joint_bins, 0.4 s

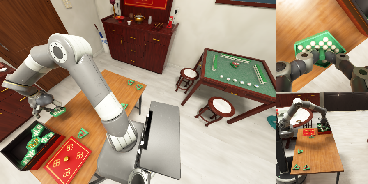R joints 45 35 51 100 -47 65 -34, 624 -56 197, 7 5 -100, 84 54 9, 7, tips 0 -16 176, 30 95 176, 0 14 178, -30 96 176. Torso joints 751. Base. Head -76 53. Camera -41 85 812, 15 -58 -80, -97 -25 0

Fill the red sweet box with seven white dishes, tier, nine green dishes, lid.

71 148 115 90 116 145 154 0 128 128 128 128 128 128 128 128 128 128 128 128 128 128 128 128 128 128
